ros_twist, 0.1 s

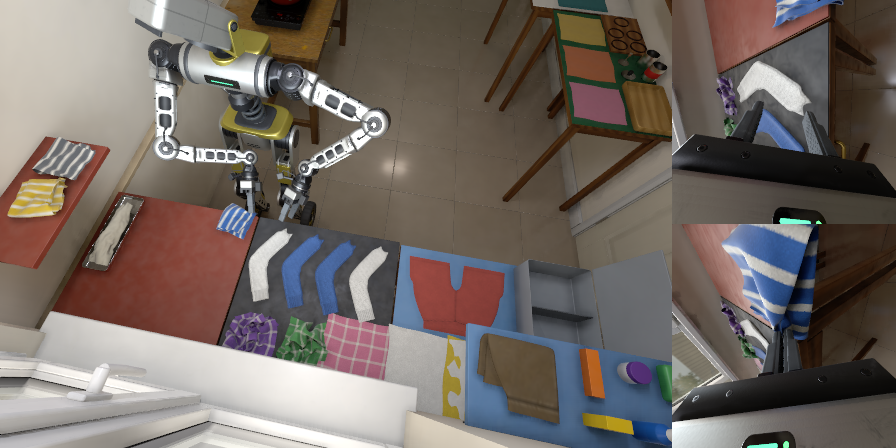R 337 90 806, 78 21 -59, -59 -7 -80, 3. L 357 254 869, 67 -26 -69, -65 25 -72, 56. Base. Camera 867 557 1980, -43 -9 -90, -25 97 2

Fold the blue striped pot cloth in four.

right_twist: {linear: {x: -0.020, y: -0.003, z: 0.010}, angular: {x: 0.00, y: 0.00, z: 0.00}}
right_gripper: {position: 0.006}
left_twist: {linear: {x: 0.000, y: 0.000, z: 0.000}, angular: {x: 0.00, y: 0.00, z: 0.00}}
left_gripper: {position: 0.056}
cmd_vel: {linear: {x: 0.000, y: 0.000}, angular: {z: 0.00}}
